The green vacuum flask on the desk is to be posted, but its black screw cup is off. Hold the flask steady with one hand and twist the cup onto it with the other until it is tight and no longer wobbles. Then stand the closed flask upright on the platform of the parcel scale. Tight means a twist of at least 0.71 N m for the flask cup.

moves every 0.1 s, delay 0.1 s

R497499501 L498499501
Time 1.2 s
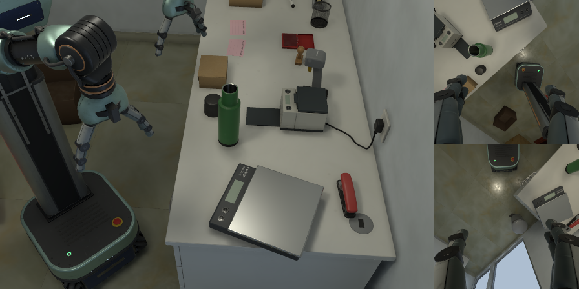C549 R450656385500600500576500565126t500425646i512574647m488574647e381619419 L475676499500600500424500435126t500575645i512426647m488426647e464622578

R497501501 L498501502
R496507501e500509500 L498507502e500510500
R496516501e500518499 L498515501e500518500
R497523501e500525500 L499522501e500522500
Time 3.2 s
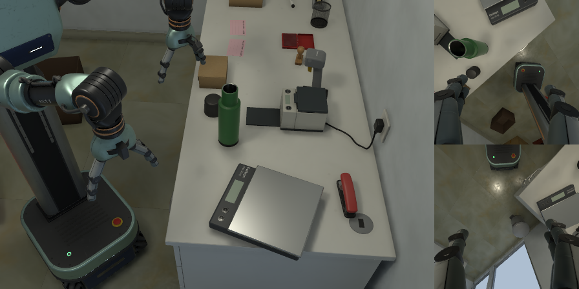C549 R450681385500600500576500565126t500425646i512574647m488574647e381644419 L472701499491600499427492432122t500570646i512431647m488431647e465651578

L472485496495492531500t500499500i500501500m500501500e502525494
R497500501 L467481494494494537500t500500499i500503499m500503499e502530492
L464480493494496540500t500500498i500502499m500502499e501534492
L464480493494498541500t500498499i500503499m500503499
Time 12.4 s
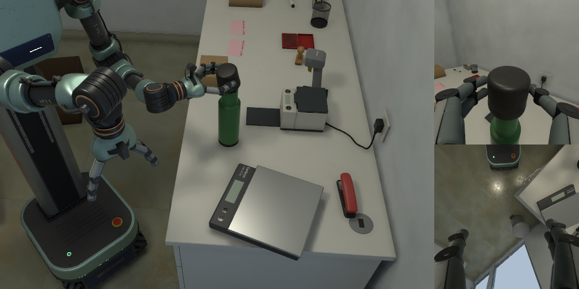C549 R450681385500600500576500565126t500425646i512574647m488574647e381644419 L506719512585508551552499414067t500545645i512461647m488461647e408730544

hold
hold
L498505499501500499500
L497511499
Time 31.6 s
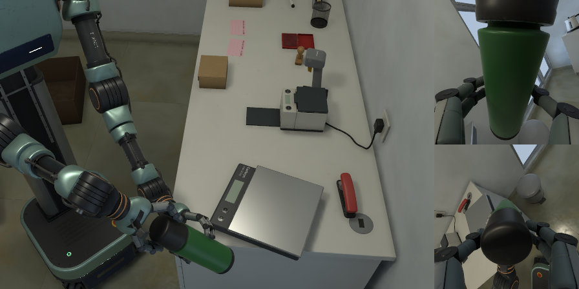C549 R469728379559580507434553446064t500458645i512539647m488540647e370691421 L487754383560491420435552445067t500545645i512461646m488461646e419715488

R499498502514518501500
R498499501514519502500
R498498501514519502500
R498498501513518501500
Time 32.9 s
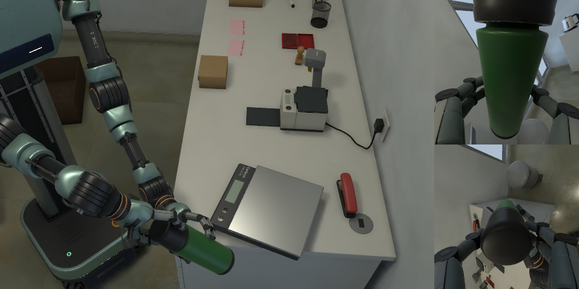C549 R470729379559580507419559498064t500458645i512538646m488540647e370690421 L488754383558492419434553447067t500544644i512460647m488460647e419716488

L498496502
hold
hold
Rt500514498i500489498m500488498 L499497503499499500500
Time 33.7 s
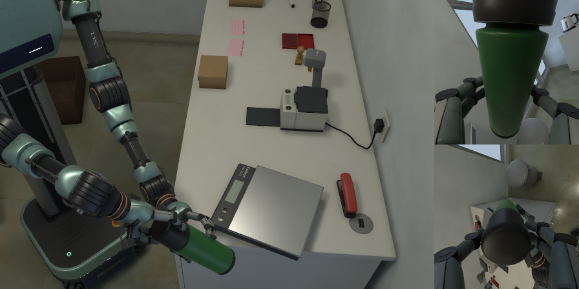C549 R469728379559580507419559502069t500455645i512540647m488542647e370691422 L488754383558493419433553448067t500544644i512460647m488460647e419717489

R486483499t500492500i500509500m500508500 L498495500499499499500
R483479499t500485500i500517500m500516500
R482476499t500485500i500517500m500516500 L499498502499499500500
R484479500t500490500 L502504512497497503500
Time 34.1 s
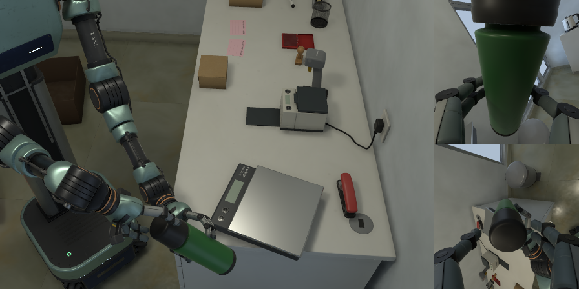C549 R463720378559580507419559503096t500442646i512555647m488556647e368694423 L488754383559492419434553447067t500544645i512460647m488460647e419716489

R488483501 L507507522494493507500
R493491501 L517501527491486510500
L528489527488481511500
L535479525487478512500
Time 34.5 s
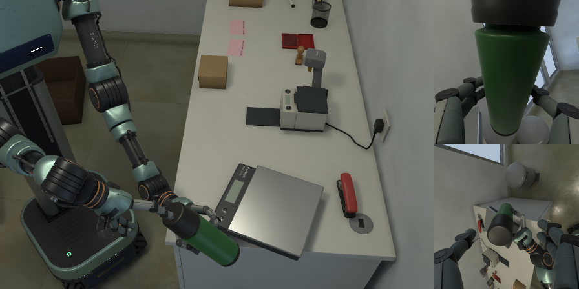C549 R460716378559580507419559503104t500438646i512560647m488560647e368695422 L496755394574491433440536429067t500544645i512460647m488460647e417718491

L540473523488477513500
L544473525490479513500
L546478530493481513500
L546483534494483513500
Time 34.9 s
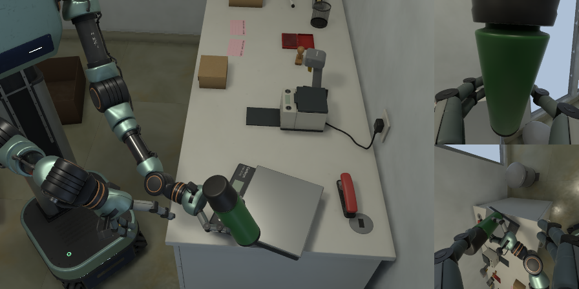C549 R460716377559580507419559503105t500438646i512560647m488560647e368695422 L516746406592500460460514409067t500544645i512460647m488460647e420717491

L547486537495485512500
L546491539497487512500
L544497541497489513500
L536504538498492511500
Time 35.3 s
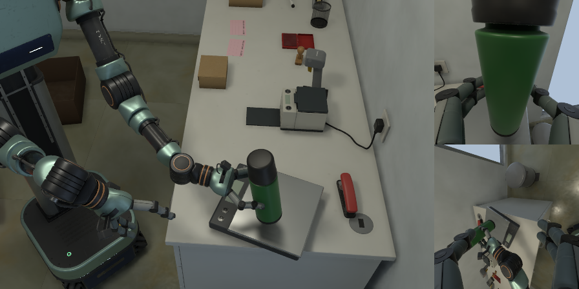C549 R460716378559580507419559503105t500438646i512560647m488560647e368695422 L536744422596516478477503403067t500544645i512460647m488460647e429716495

L529508534499493509500
L516513523
L505515510500498502500
L499511503
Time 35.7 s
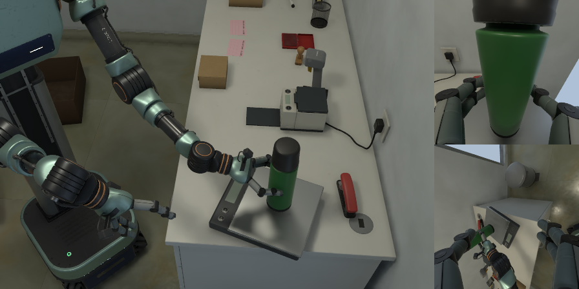C549 R461716378559580507419559503105t500438646i512560647m488560647e368695422 L545750432596524484483501401067t500544645i512460647m488460647e435714498

hold
hold
hold
hold
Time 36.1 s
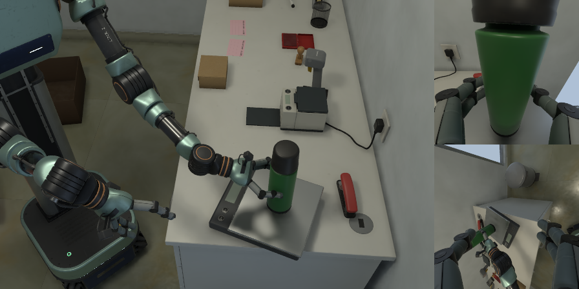C549 R460716378559580507419559503105t500438646i512560647m488560647e368695422 L545752433596525484484501401067t500544645i512460647m488460647e436713497

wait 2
L498497500
hold
L498497500
hold
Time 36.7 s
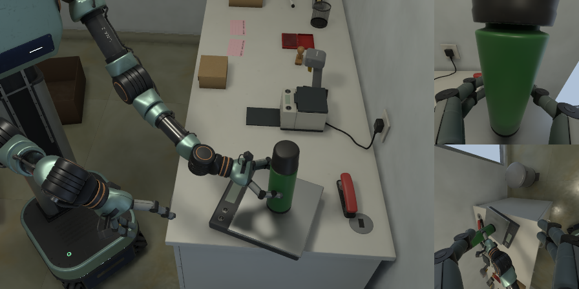C549 R460716378559580507419559503105t500438646i512560647m488560647e368695422 L545752432596525484484501401067t500544645i512460647m488460647e436713497

hold
L498502501
L498507501500501501500
L498509500
L498507501500500501500
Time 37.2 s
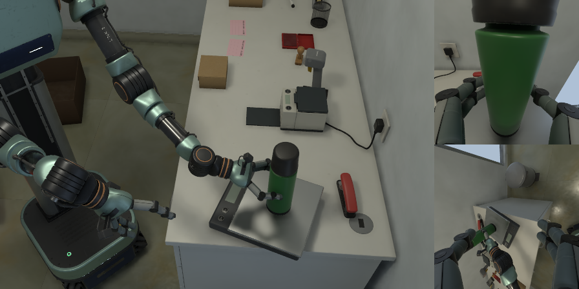C549 R460716378559580507419559503105t500438646i512560647m488560647e368695422 L545755432595526484483501401067t500544645i512460647m488460647e437712496

L497503501
L497500501
hold
hold
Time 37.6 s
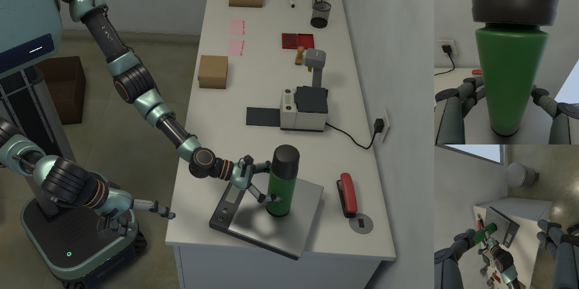C549 R460716378559580507419559503105t500438646i512560647m488560647e368695422 L545756432595526484483500401067t500544645i512460647m488460647e437711495

L498499501t500478498i500517497m500517497
L498498501t500493500i500506500m500506500
L498497501500500499500t500501500i500499500m500499500
Lt500502500i500498500m500498500
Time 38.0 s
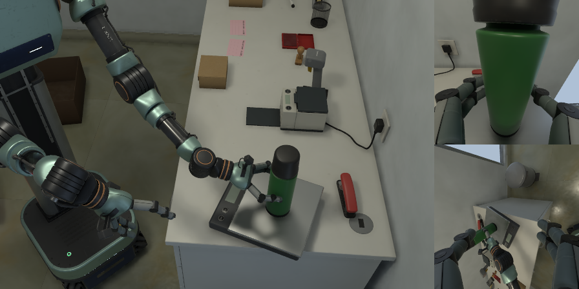C549 R460716378559580507419559503105t500438646i512560647m488560647e368695422 L545756432595526484483501401069t500546645i512459647m488460647e437712495

Lt500503500i500497500m500497500
L496497501t500503500i500496500m500496500
L487495502t500511500i500487500m500487500
L477492505t500519500i500480499m500480500
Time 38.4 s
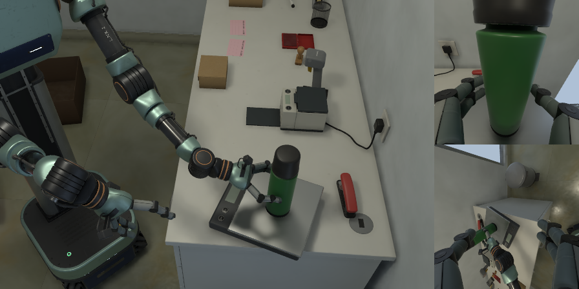C549 R460716378559580507419559503105t500438646i512560647m488560647e368695422 L543756432595525484483501401080t500551645i512454647m488454647e435714497

L469490507t500515501i500481500m500480500
L464489507t500510500i500488499
L464490507t500504500
L467490506
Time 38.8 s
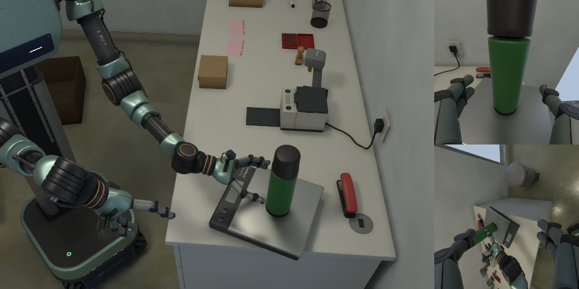C549 R460716378559580507419559503105t500438646i512560647m488560647e368695422 L531753434595526484483501401113t500566646i512436647m488435647e425721503

L472492505t500501500i500499500
L479493504
L488496503t500499500
hold
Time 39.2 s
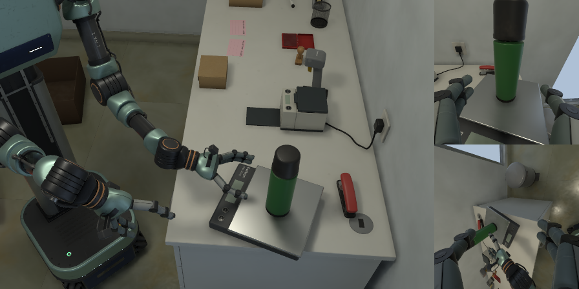C549 R460716378559580507419559503105t500438646i512560647m488560647e368695422 L520750436595525484483501401116t500567645i512434647m488435647e414726507

hold
hold
hold
hold
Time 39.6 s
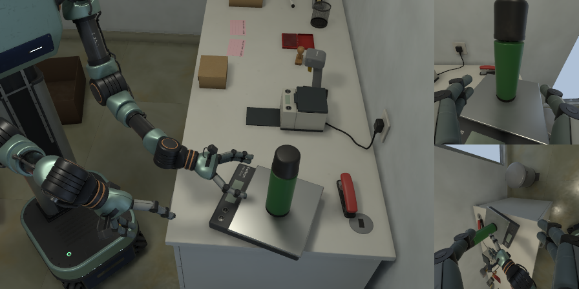C549 R460716378559580507419559503105t500438646i512560647m488560647e368695422 L520750437595525484483501401115t500566645i512434647m488435647e414726507

hold
L499499500
hold
hold
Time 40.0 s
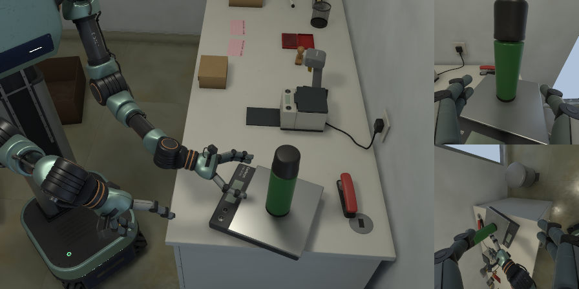C549 R460716378559580507419559503105t500438646i512560647m488560647e368695422 L520750436595525484483501401115t500566645i512434647m488435647e414726507

hold
hold
hold
hold
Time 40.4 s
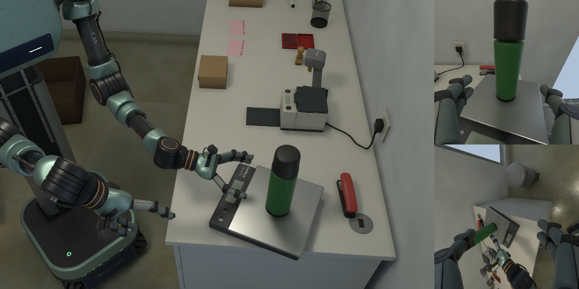C549 R460716378559580507419559503105t500438646i512560647m488560647e368695422 L520750436595525484483501401115t500566645i512434647m488435647e414726507

done
